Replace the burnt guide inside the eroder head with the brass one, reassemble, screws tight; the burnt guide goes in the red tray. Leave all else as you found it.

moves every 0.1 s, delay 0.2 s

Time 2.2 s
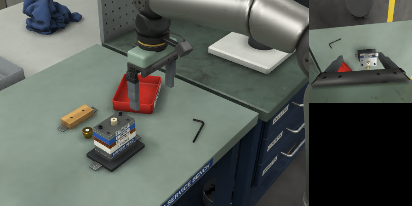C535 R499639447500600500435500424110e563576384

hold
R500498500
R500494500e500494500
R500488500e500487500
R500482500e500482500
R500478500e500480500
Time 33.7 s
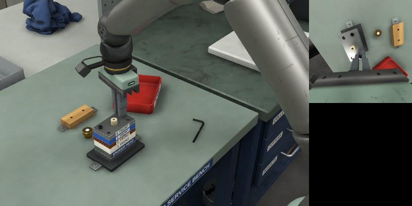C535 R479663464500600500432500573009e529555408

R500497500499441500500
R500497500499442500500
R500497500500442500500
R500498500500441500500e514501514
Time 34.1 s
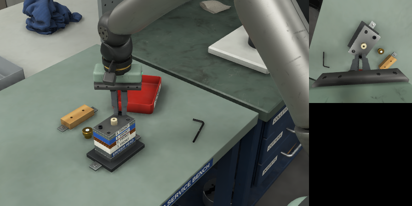C535 R479663464500600500400500493009e534554413

R500501500500441500500
R500501501500442500500
R500500499500442500500
R500500499500442500500
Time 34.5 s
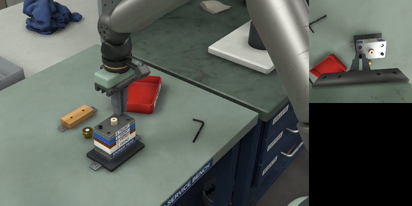C535 R478662465500600500444500417009e540555419

R500500500500442500500
R500500500500442500500
R500499500500446500500
R500491500500466500500
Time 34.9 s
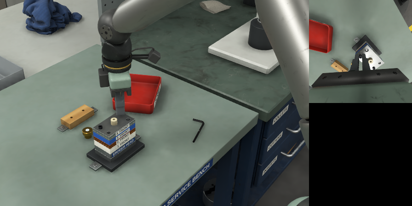C535 R478662464500600500529500404009e545556425

R500482500
R500478500
R500478500
R500477500
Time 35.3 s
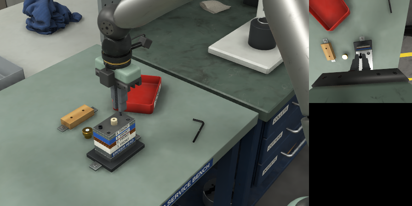C535 R478658464500600500573501432009e549556427

R498477502500502500500
R491481510500514500500
R482487518499527500500
R476496524499536500500e477519512
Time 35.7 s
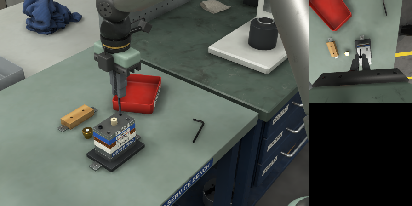C535 R478648465500600500572501431009e551553424

R473504527500540499500e472525514
R472511529501542499500
R472516528501542500500
R474519527501542501500
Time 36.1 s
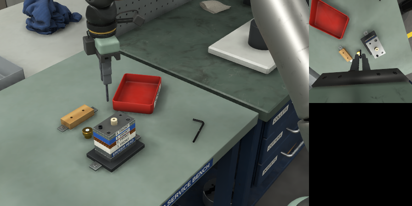C535 R469645475500600499529499404009e541561428

R474519527501542501500
R474520526500541500500
R476520524500538500500
R484519516501526500500
